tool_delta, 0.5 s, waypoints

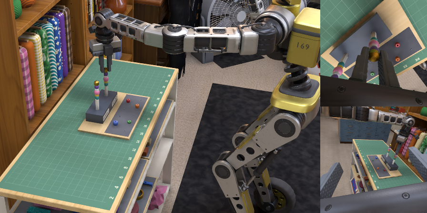R 285 744 2000, -58 9 -81, -76 -41 50, 110. L -176 955 1718, 0 100 0, 91 0 42, 17. Camera 1864, 2 55 84, 100 -4 0

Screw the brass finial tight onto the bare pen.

R500500500 L500500500500500624493
